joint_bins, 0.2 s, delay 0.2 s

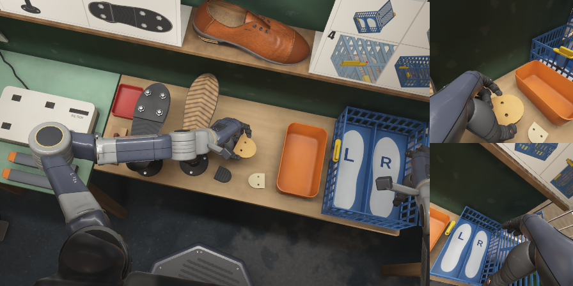R joints 63 84 -50 99 70 -98 25, 497 -322 410, 0 0 -100, 100 0 0, 96, tips 15 -12 123, 21 106 124, 4 106 125, -13 107 122, -28 104 102. L joints 48 76 -106 104 46 -36 80, 499 49 173, -4 -50 -87, -100 10 -1, 37, tips 16 -11 124, 15 -82 125, 6 -43 69, -10 -41 61, -21 -41 55. Torso joints 647. Base. Camera 140 -8 1407, 26 10 -96, 38 -93 0

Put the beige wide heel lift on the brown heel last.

127 129 129 127 129 127 128 255 128 128 128 128 128 128 128 128 128 128 128 128 128 128 128 133 133 132 118 209 131 35 59 128 128 128 128 128 128 128 128 128 128 128 128 128 128 128 126 128 128 128
